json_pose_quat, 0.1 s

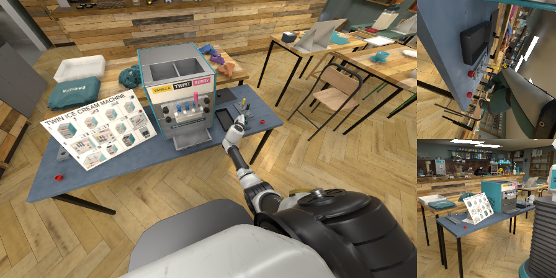R 535 -459 815, 2 -87 -49, 100 2 0, 12, tips 15 28 124, 15 66 125, 6 44 74, -10 40 66, -21 39 60. Base. Head -20 52. Camera 76 -29 1450, 56 -21 -80, -34 -94 1
{"arm": {"position": [0.535, -0.459, 0.815], "rotation": [0.358, 0.605, 0.617, -0.352], "gripper": 0.012, "thumb": [0.015, 0.028, 0.124], "index": [0.015, 0.066, 0.125], "middle": [0.006, 0.044, 0.074], "ring": [-0.010, 0.040, 0.066], "little": [-0.021, 0.039, 0.060]}, "base": [0.000, 0.000, 0.000], "head": [-0.349, 0.902]}

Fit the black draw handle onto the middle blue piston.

{"arm": {"position": [0.534, -0.459, 0.816], "rotation": [0.358, 0.605, 0.618, -0.352], "gripper": 0.011, "middle": [0.006, 0.044, 0.075]}, "base": [0.003, 0.000, 0.000]}
